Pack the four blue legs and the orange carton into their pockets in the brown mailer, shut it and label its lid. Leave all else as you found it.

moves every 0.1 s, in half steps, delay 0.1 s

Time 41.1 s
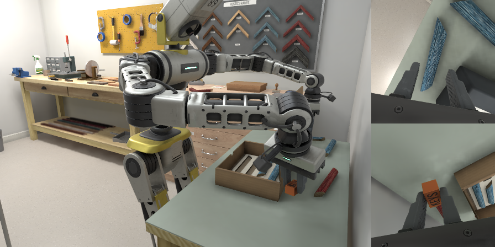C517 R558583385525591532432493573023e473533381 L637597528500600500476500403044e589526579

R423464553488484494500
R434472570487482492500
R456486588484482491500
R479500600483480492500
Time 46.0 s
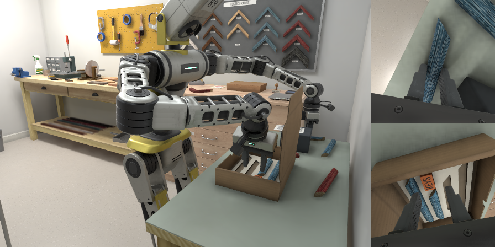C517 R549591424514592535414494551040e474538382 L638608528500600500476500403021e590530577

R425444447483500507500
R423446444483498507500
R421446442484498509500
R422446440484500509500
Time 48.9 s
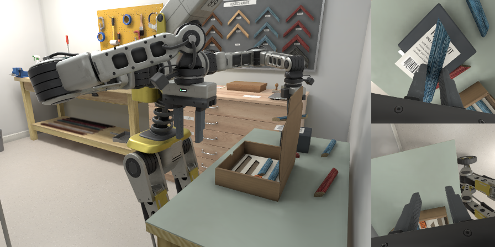C517 R502557389500600500414500551040e433523384 L607578506506600499515498401021e590520579

L428502413495464496500e527488423
L430504412495464496500e525488413
L432506411495464496500e520490406
L433506410493464497500
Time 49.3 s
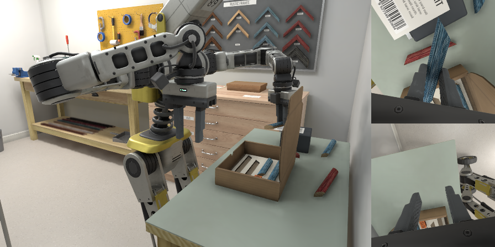C517 R502557389500600500414500551040e433523384 L589579484510599498543493410021e596517556

L436506411493464497500
L436508411492464496500
L435510409492464496500
L435510409493464497500e478502387
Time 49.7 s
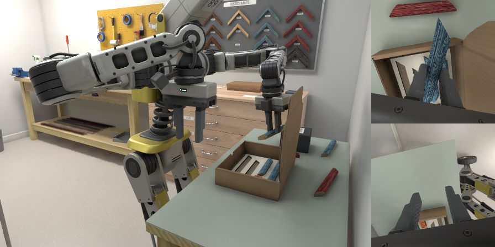C517 R502557389500600500414500551040e433523384 L575581464514599496566488426021e596518531

L435512413493466497500e468504391
L438520424492468496500e466508409
Re499496503 L444528439492472496500
L461530464494480499500
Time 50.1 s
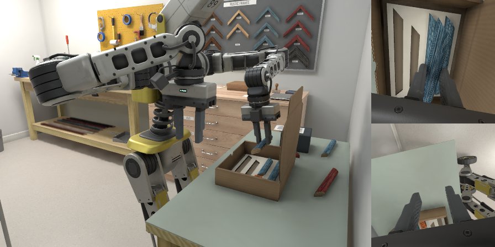C517 R502557389500600500414500551040e433523384 L561585447518598496581482444021e589519510

L476532490496488501500
L490522500
R500500500
hold
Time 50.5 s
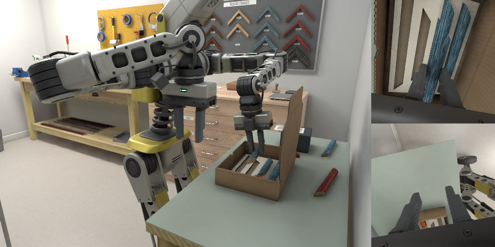C517 R502557389500600500414500551040e433522384 L558590445518598495584481449021e587522507

L501500502
L501502502
L499508506
L497518509
L499530516
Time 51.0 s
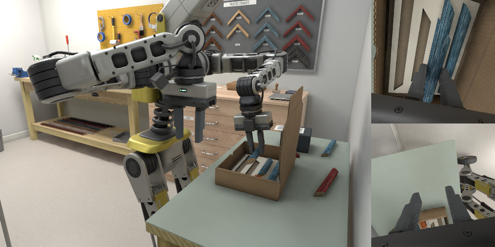C517 R502557389500600500414500551040e432522384 L558591446519598495584481449021e588523508

L499538520502500499500
L496536519
L495532518
L498530511
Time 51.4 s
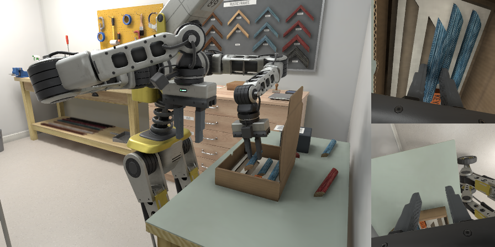C517 R502557389500600500414500551040e432522384 L557598450519598495584481449021e588527509

L499526503
L500518500
L500512500
L499508498
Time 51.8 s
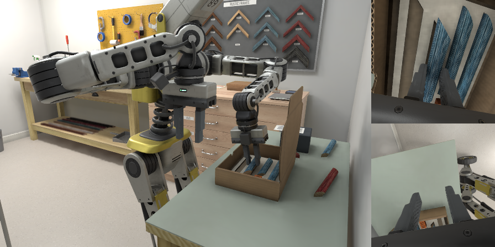C517 R502557389500600500414500551040e432522384 L557604451519598495584481449021e588530509

hold
L498500497
L497500495
L495500493
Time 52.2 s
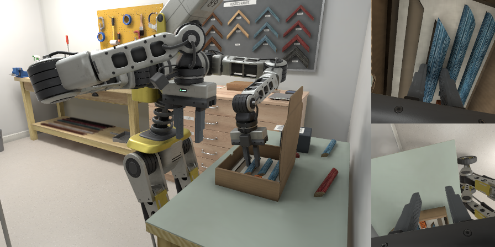C517 R502557389500600500414500551040e432522384 L557604451519598495584481449021e588530508

L495500493
L496502498496500501500
L498504501494500502500
L501504502497500502500
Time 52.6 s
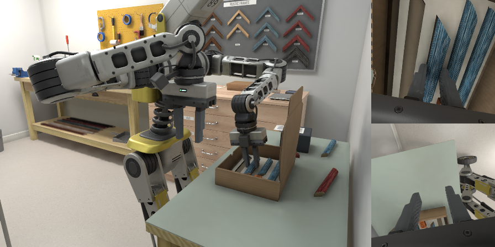C517 R502557389500600500414500551040e432522384 L556605450519598493584480449021e588531509

L501504502497500502500
hold
L498502501499498503500
L500502500504498509500
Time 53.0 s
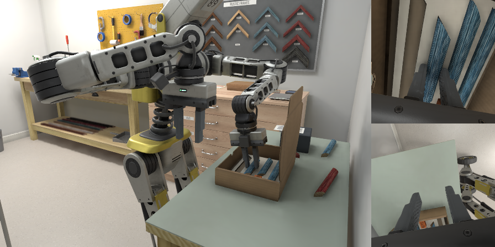C517 R502557389500600500414500551040e432522384 L556605450517598491584481450021e588531510

L503502501507500517500
L504504499510500522500
L503504501513500523500
L500504500509500513500
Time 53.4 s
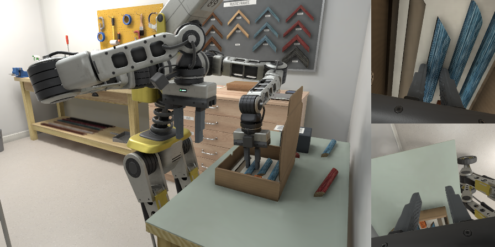C517 R502557389500600500414500551040e432522384 L557606450504600498586496449021e589534512

hold
L500500500
hold
L500500500500500500510
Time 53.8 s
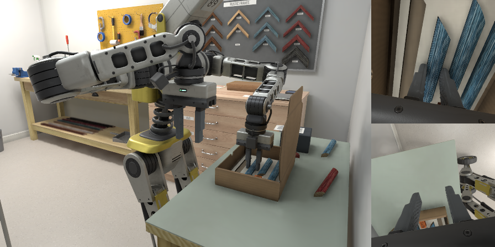C517 R502557389500600500414500551040e432522384 L557606450500600500586500449021e589534512

L500500500500500500508
hold
hold
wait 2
L500496500
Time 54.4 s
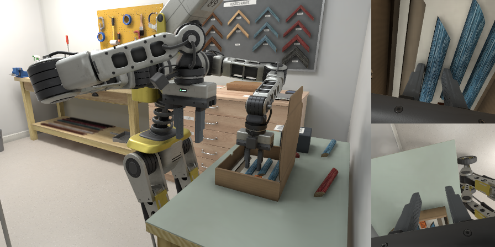C517 R502557389500600500414500551040e432522384 L557606450500600500586500449029e589534512

L500484500
L501468502500500500515
L507452507
L514438517500502500500e514462524
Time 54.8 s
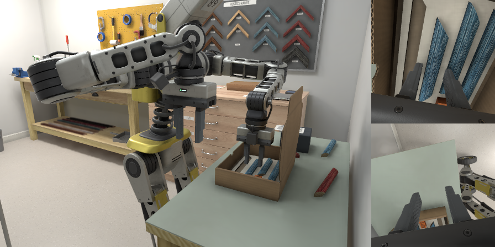C517 R502557389500600500414500551040e432522384 L557600451500600500586500449044e590531513

L530430540500504500500e523454547
Re501500502 L548428562500506500500e529454574
L558430574500506500500e526460591
L563434578500506500500e520466600
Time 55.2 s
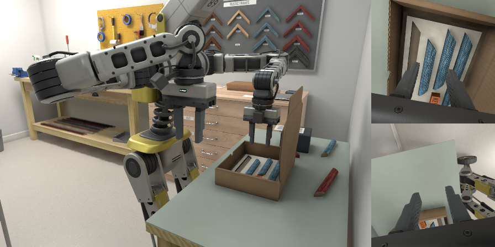C517 R502557389500600500414500551040e432522384 L567584463501600500584499446044e596521528

L568440577503506501500e513472600
L572444577503506501500e504476594
L579450572500506500500e497482592
L587458566500504500500
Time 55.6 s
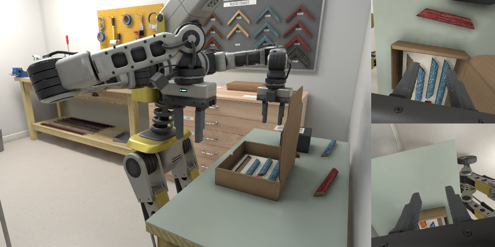C517 R502557389500600500414500551040e432522384 L582571480500600500582500442044e597516550

L598472558502504499500
L606488551503504501500
L610508541
L611526531500502500500
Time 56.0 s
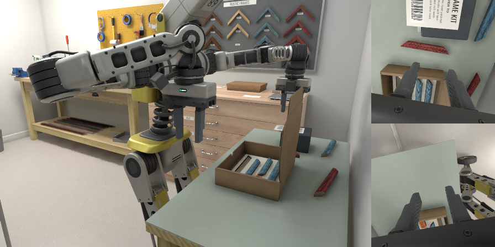C517 R502557389500600500414500551040e432522384 L605568491500600500580501440044e595517562

L610542522
L607554514501502497500e505514482
L603562509
L598566505
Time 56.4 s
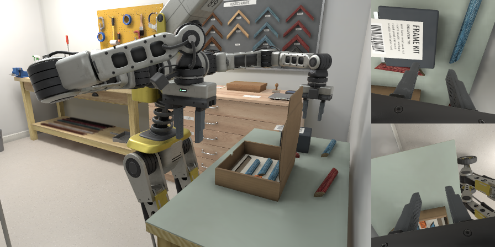C517 R502557389500600500414500551040e432522384 L629579495500600501579501439044e596521559

L587574503
L572574502
L546564500
L525548497499502498500
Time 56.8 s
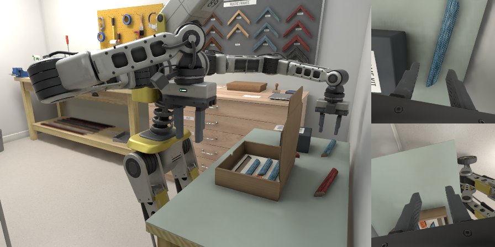C517 R502557389500600500414500551040e432522384 L643592496500600501580501439044e597527551

L509526496
hold
hold
hold
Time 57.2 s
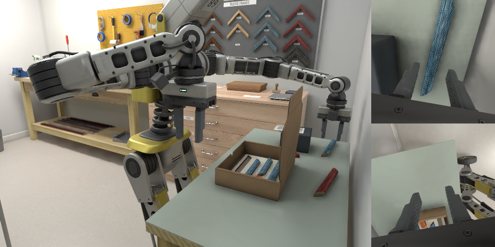C517 R502557389500600500414500551040e432522384 L645597496500600500579500439044e597530548

L507512507
L512524514
L512534514
L511536509
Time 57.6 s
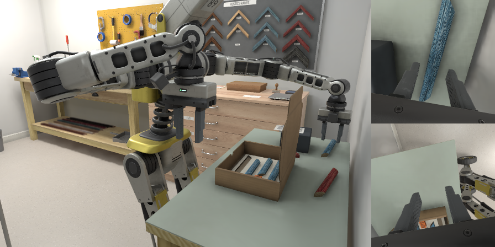C517 R502557389500600500414500551040e432522384 L647602498500600500579500439044e597533548

L506534505
L501528502
L500516500
hold
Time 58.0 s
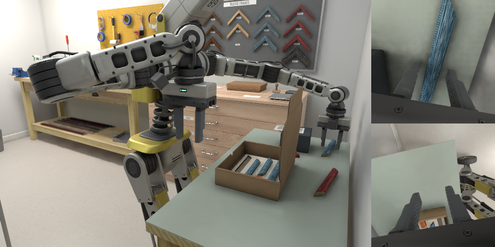C517 R502557389500600500414500551040e432522384 L648608499500600500579500439044e597536547

hold
L500500500500500500488
hold
hold
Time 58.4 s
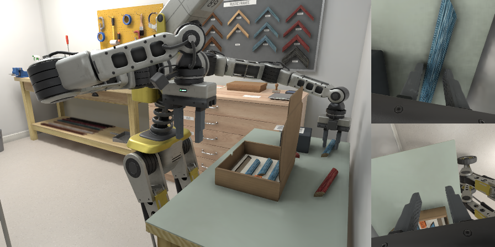C517 R502557389500600500414500551040e432522384 L648608499500600500579500439032e597536547

hold
L498500501500500500468
hold
L501500502
hold
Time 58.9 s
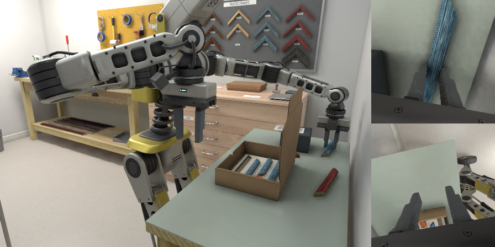C517 R502557389500600500414500551040e432522384 L648608499500600500579500439021e597536547

hold
hold
L500484500e503484501
L497466499
L488440501
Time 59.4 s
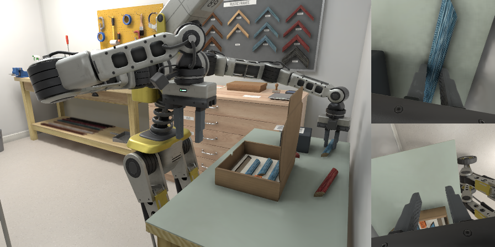C517 R502557389500600500414500551040e432522384 L648605499500600500579500439021e597533548

L474424501
L455416505
L435420508
L417432511
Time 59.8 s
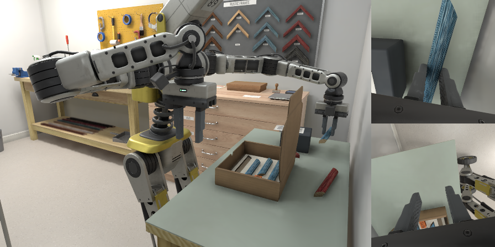C517 R502557389500600500414500551040e432522384 L642591499501600500579499439021e597527555

L406446509e487474555
L397462503500498500500e488478542
L395476495
L393488486500498500500
